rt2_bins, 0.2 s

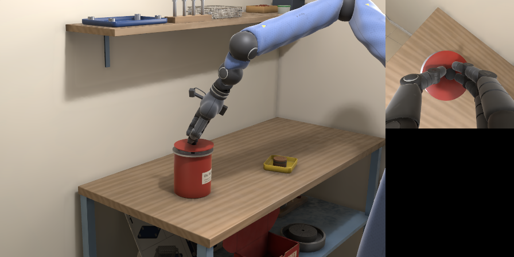R 829 -10 205, 52 6 -85, 48 -85 23, 15, tips 0 -20 177, 15 14 176, -15 22 179. Base. Camera -293 1249 708, 64 -72 -27, -74 -67 1

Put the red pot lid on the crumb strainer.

0 128 129 121 128 128 128 255 128 129 128 128 128 128 128 128 128 128 128 128
